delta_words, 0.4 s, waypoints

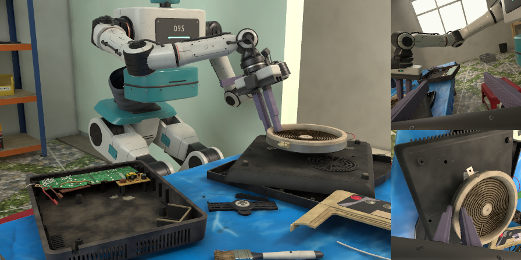R 218 265 1092, 29 92 -27, 69 -40 -60, 18. L 148 169 1383, -71 7 -70, -69 15 71, 128. Camera 376, 0 24 97, 100 0 0

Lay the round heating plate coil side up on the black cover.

R right 7 down 23 away 7 ccw 1 tipright 1 close 18 L right 0
